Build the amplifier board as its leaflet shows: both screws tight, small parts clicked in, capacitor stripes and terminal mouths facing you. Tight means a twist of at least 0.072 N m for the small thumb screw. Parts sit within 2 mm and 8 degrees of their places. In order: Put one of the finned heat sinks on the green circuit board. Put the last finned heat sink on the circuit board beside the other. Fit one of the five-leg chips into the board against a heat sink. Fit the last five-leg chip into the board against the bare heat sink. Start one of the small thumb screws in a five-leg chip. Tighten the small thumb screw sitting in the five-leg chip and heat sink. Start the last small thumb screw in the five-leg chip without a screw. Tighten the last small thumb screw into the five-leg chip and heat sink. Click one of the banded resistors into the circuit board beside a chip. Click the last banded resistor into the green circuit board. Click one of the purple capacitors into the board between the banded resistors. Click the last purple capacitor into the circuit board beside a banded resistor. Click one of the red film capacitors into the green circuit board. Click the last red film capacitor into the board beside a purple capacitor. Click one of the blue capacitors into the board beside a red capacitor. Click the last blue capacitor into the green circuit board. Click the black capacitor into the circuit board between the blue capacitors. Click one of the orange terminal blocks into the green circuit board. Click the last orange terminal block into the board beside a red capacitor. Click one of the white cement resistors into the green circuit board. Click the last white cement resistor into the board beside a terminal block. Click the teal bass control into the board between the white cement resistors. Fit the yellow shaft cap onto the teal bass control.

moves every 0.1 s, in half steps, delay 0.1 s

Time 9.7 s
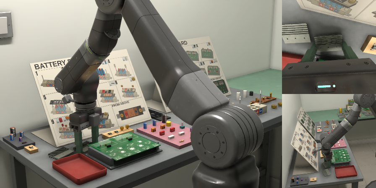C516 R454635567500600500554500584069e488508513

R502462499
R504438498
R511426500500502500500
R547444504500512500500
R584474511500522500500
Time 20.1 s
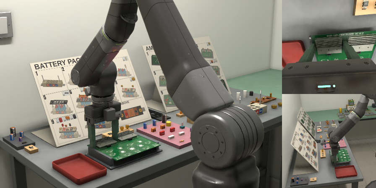C516 R469627559500600500575500566076e498497507

R501456508
R504446524
R505458550
R505482580
R506502597500500500460
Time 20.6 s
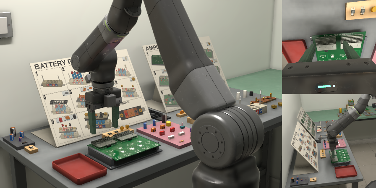C516 R469617565499600500575500566076e502494506

R508510603500502500460
R507522586502502499460
R506540556502500499460
R503548529502500499465
R502542510
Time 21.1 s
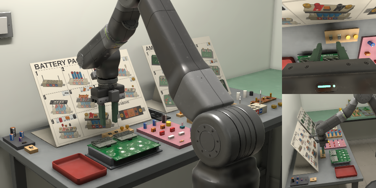C516 R471622589500600500576500565036e500506522

R499526498
hold
hold
hold
hold
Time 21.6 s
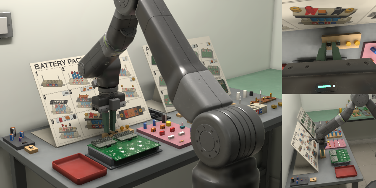C516 R471628590500600500576500565015e498510524

hold
R501508497
R501516497
R500512500
R500504500
hold
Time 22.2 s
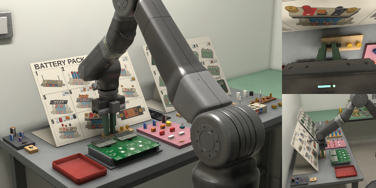C516 R471631590500600500576500565015e497511525

R501500497
R501500497500500500485
hold
hold
hold
R501490497
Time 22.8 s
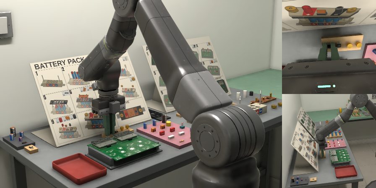C516 R471631590500600500576500565009e497511525

R501472497
R501452480
R502442452
R504446425
R502458406
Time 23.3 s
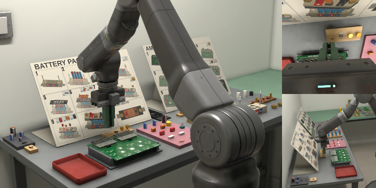C516 R471620581500600501576500565009e501501516

R502468395
R503474393
R504496410
R503528438
R501546467
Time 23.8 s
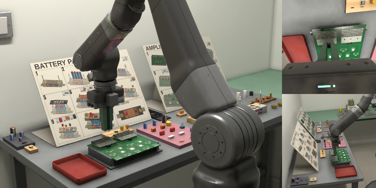C516 R472616557500600501576499565009e504491502

R501542487
R501528497
hold
hold
R501498497
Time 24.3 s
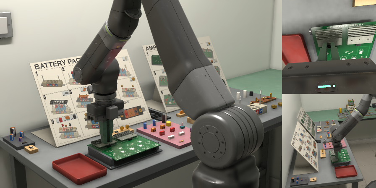C516 R471624555500600500576500565009e500494503

hold
hold
R500500500500498500500
R500504500
R502506499
R502506499
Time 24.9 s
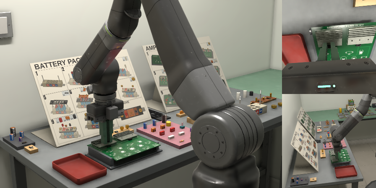C516 R471625555500600500575500566009e500495504

R501504497
R499502498
hold
hold
R502500499
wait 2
R501500497500500500510
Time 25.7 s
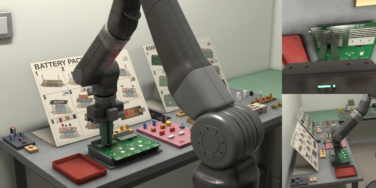C516 R471626555500600500575500566009e500495504

R501500497500500500506
hold
hold
R501492497
R502476499
R502468516
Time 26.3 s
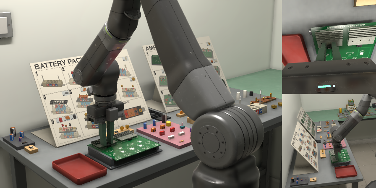C516 R471625555500600500576500566015e500495504

R507470543
R508480566
R510486582
R511492591
R514494592
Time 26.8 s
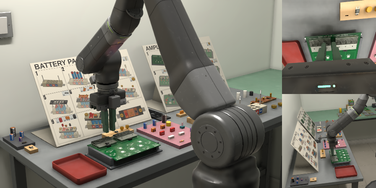C516 R473619569500600500576500566015e503496509

R511496591
R511498591
R510514572
R505540539
R501548513
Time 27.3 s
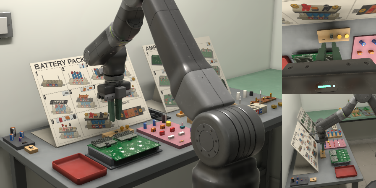C516 R476619593500600499576500566015e503506523

R501538502
R501522497
hold
hold
hold
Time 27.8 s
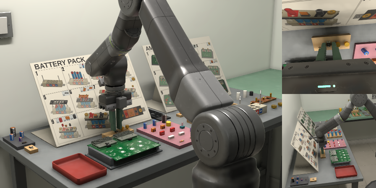C516 R476628595500600500575500566015e501511527

hold
R499508498
R499516498501502502500
R501512497
R501504497500500500500
hold
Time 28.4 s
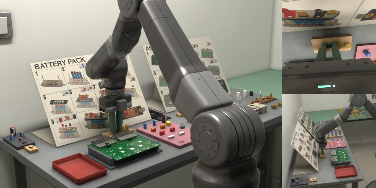C516 R476631595499600500576500565015e500512528

R501500497
R501500497500500500485
hold
hold
hold
hold
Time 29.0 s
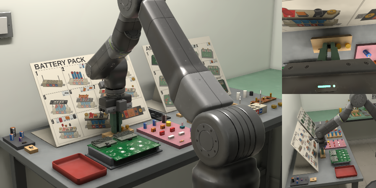C516 R476631595500600500576500565009e500512528

hold
R499498498
R501482497
R501460497
R503434492
R508422482
R522440450
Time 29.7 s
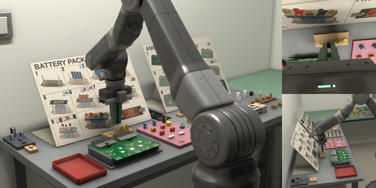C516 R476621594500600500576500565009e502508525

R537468418
R543482404
R542492407
R532520431
R519546457
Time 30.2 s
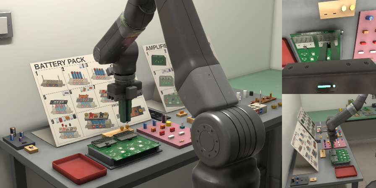C516 R486614572499600500576500565009e510493510

R508548482
R502536495
R501520497
hold
hold
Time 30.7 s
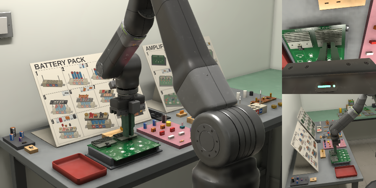C516 R488624569500600500576500565009e508495512

hold
R500500500
R500502500
R500504500
R502506499
R501506497
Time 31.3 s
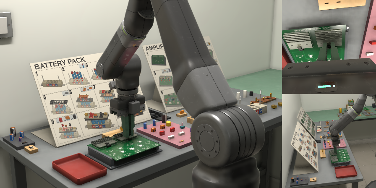C516 R488625569500600500576500565009e508496513

R501506497
hold
R501500497
hold
hold
R501500497500500500510
R501500497500500500506
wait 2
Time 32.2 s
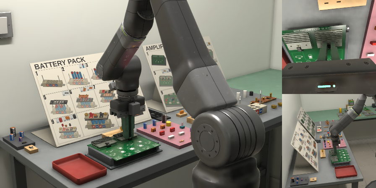C516 R488626569500600500576500565009e508496513

hold
hold
R499490498500498500500
R500474500500496500500
R499470509500488500500
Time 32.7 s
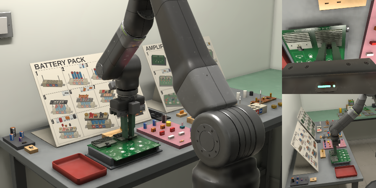C516 R488624569500600500575500566015e508496513

R497480523500476500500
R492490534500466500505
R490496534500464500500
R490498534500464500500
R493498535502464499500
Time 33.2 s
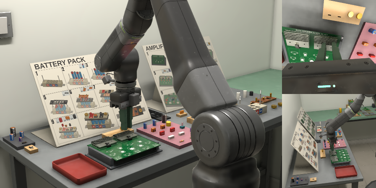C516 R486621577500600499555500583015e508497514

R493500535503464501500
R493502535501464502500
R493502535500464500500
R491502536500464500500
R490500534502464499500
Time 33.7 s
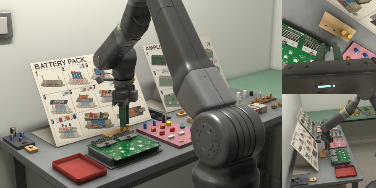C516 R484621587500600500523500597020e507502520

R492502534502464499500
R492504534500464500500
R493508535500464500500
R494512528501470502500
R495518515501480502500
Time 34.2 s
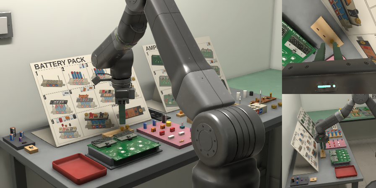C516 R481623598500600500488500599020e505508527

R498516505502490499500
R500508500502496499500
hold
hold
hold
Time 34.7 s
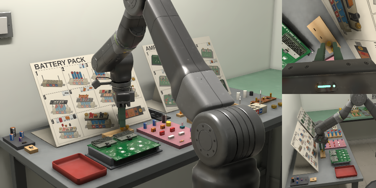C516 R481626599500600500481500598020e504511529

R499506498
R499514498
R499514498
R502510499
R502506499
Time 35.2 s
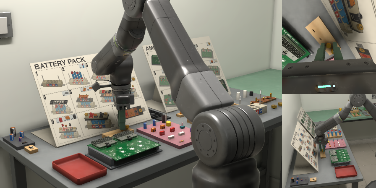C516 R481629599500600500481500598020e503512530

hold
hold
R499498498500500500488
hold
hold
hold
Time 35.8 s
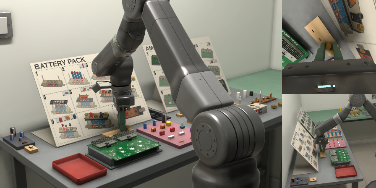C516 R481630599500600500481500598020e503513531

hold
hold
R499494498
R499482498500500500496
R499464498
R501442497
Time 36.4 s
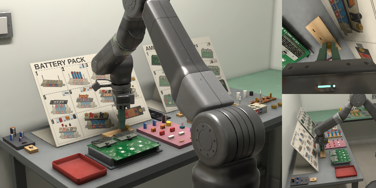C516 R481627599500600500481500598012e503512530

R501432491
R493444462
R484464429500500500500
R479480411
R478490405
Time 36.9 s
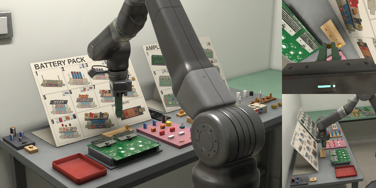C516 R478614589500600500481500598012e506502520

R478494405
R478494405
R478496405
R479500411
R484520435
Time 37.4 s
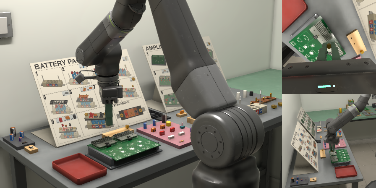C516 R471613561500600500481500598012e505491502

R493538462
R498540484
R500530494
R501514497
R502504499
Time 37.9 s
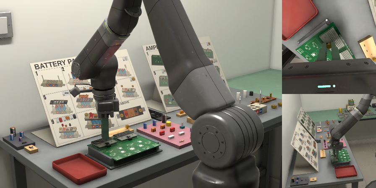C516 R470622556500600500481500598012e501493503

hold
hold
R503498501
R503500501
hold
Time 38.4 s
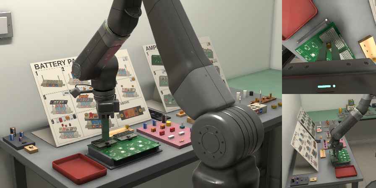C516 R470622557500600500481500598012e501494503

R502502499
R502502499
R501504497
R501504497
R501506497
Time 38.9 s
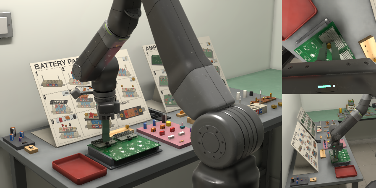C516 R471623556500600500481500598012e501494504

R502506499
hold
R502502499
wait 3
R500502500500506500500
R500502500500536500500
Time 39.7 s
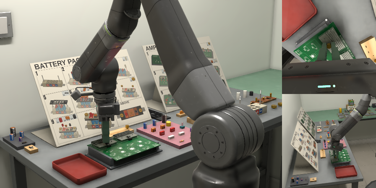C516 R470624556500600500482500598012e500495504

R500502500500570500500
R500502500500592500500
R500502500500604500500
R500500500500608500500
R500500500500608500500
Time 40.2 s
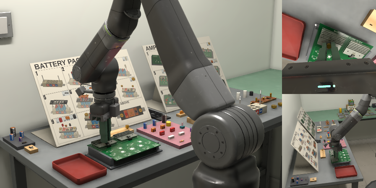C516 R470624556500600500546500589012e500495504

R500500500500608500500
R501500502500608500500
R501500502500608500500
R501500502500608500500
R501500502501608502500
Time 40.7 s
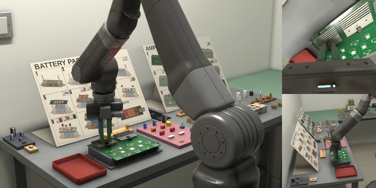C516 R470624556500600500600500507012e500495504

R501500502501608502500
R501500502500610500500
R503500501500610500500
R503500501500608500500
R503500501500608500500
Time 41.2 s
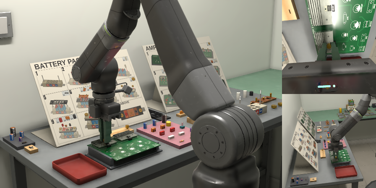C516 R470624556500600500557500418012e500495504

R503500501502608499500
R503500501502604499500
R502500499500590500500
R502500499500570500510
R502500499500540500506
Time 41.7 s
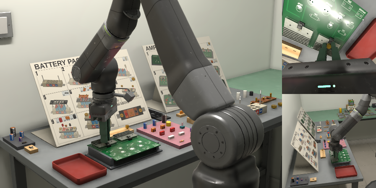C516 R470624556500600500466500406012e500495504

hold
hold
hold
hold
hold
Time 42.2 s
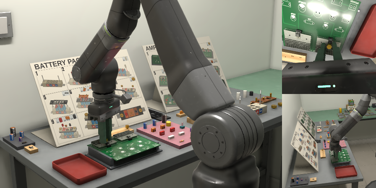C516 R470624557500600500450500413018e500495504

hold
R502498499500466500500
R502498499500428500500
R502500499500408500500
R499500498501400502500
R499498498501396502500
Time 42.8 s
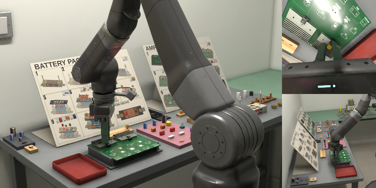C516 R470624557500600500503500400018e500495504

R501498497502396499500
R502498499502396499500
R502498499500396500500
R502498499500396500500
R501500497500396500500
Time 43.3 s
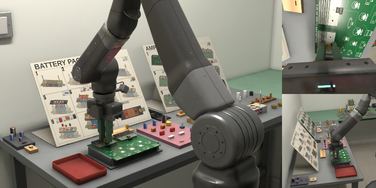C516 R470624557500600500586500448018e500495504

R501500497500396500500
R501498497502396499500
R500498500502396499500
R500498500500396500500
R502500499500396500500
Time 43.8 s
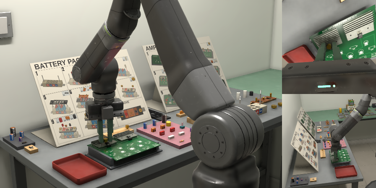C516 R470624557500600500590500544018e500495504

R501500497500396500500
R501498497502396499500
R502498499502396499500
R501498497500396500500
R501498497500396500500
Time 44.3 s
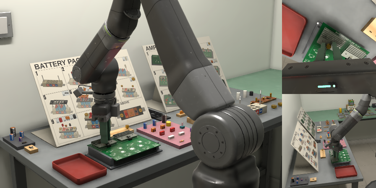C516 R470624557500600500512500599018e500495504

R500498500502396499500
R500500500502396499500
R501500497500396500500
R501498497500396500500
R502498499500396500500
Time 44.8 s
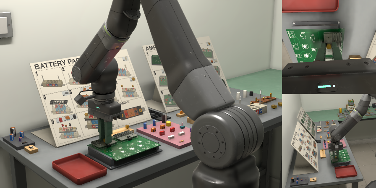C516 R470624556500600500423500564018e500495504

R502498499500396500500
R502498499500396500500
R499498498503398501500
R499500498503412501500
R502500499500434500500
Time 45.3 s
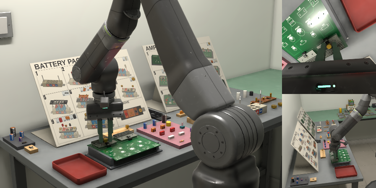C516 R470624557500600500404500472018e500495504

R502498499500464500500
R501498497500488500500
R501498497
R502498499500500500490
hold
hold
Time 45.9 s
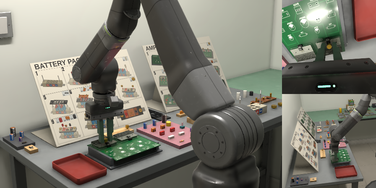C516 R470624557500600500414500450018e500495504

hold
R502500499
hold
R502500499500500500496
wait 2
R502500499500536500500
R502500499500574500500
R502500499500592500500
